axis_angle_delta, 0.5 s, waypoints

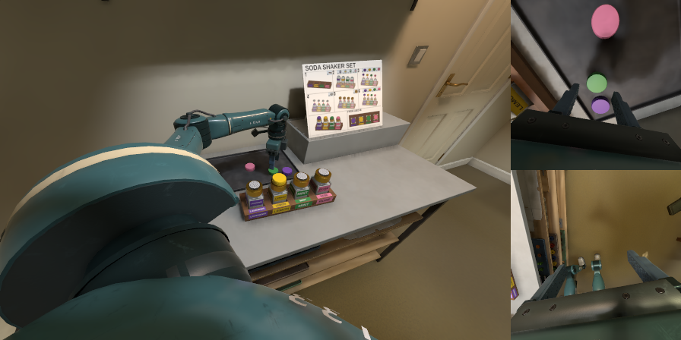R 516 -219 280, 0 0 -100, 0 -100 0, 110. L 491 491 66, 0 -1 -100, 85 53 -1, 60. Base. Head 54 40. Camera 80 69 510, 45 62 -64, 81 -59 0

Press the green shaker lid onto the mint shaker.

right position: 0.0 0.0 0.0
left position: 0.0 0.0 -1.6; rotation: 0.66 -0.75 -0.04 0.4
head: -0.1 0.0
